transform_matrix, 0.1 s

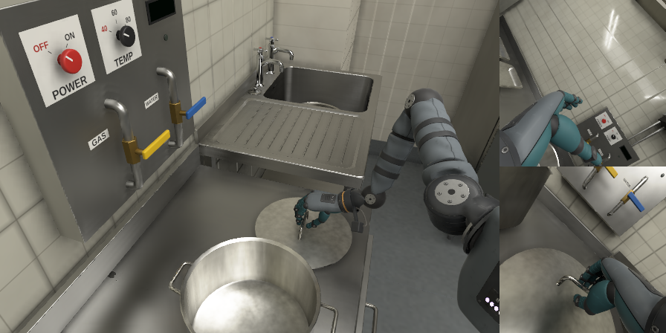R 142 -520 43, 21 -31 -93, 70 -62 36, 14, tips 15 31 125, 21 60 126, 4 60 126, -13 61 122, -28 64 109. L 304 56 586, 13 -98 17, -99 -14 -3, 96, tips 15 12 123, 21 -106 124, 4 -106 125, -13 -107 122, -28 -104 102. Camera 603 98 794, -34 -74 -59, -91 42 0
right matrix: 0.687 0.695 0.212 0.142 0.723 -0.620 -0.305 -0.520 -0.080 0.363 -0.928 0.043; gripper: 0.014; thumb: 0.015 0.031 0.125; index: 0.021 0.060 0.126; middle: 0.004 0.060 0.126; ring: -0.013 0.061 0.122; little: -0.028 0.064 0.109
left matrix: -0.051 -0.990 0.131 0.304 0.165 -0.138 -0.977 0.056 0.985 -0.028 0.170 0.586; gripper: 0.096; thumb: 0.015 0.012 0.123; index: 0.021 -0.106 0.124; middle: 0.004 -0.106 0.125; ring: -0.013 -0.107 0.122; little: -0.028 -0.104 0.102

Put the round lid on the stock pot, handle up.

right matrix: 0.687 0.695 0.211 0.141 0.722 -0.621 -0.306 -0.520 -0.081 0.363 -0.928 0.043; gripper: 0.005; thumb: 0.015 0.036 0.125; index: 0.021 0.054 0.126; middle: 0.004 0.054 0.126; ring: -0.013 0.056 0.122; little: -0.028 0.059 0.109
left matrix: -0.051 -0.990 0.131 0.304 0.165 -0.137 -0.977 0.056 0.985 -0.028 0.171 0.586
